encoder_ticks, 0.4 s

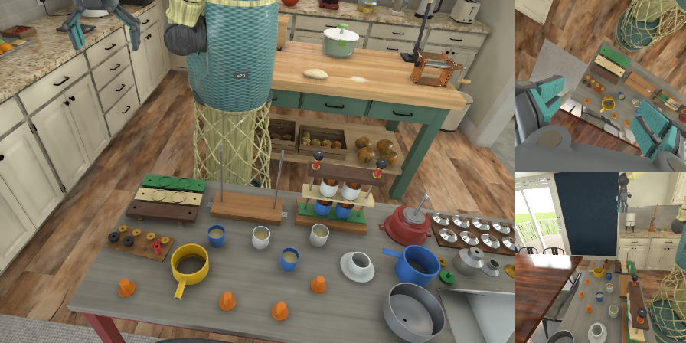R joints 169 -14 -31 110 19 -69 -34, 574 -378 1407, 0 0 -100, 4 100 0, 112. Torso joints 734. Camera 1343 -193 1674, -73 19 -66, 19 98 7
3975,1889,1695,3297,2262,1261,1661,112,734

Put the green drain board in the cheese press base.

3975,1865,1683,3314,2283,1259,1663,112,734
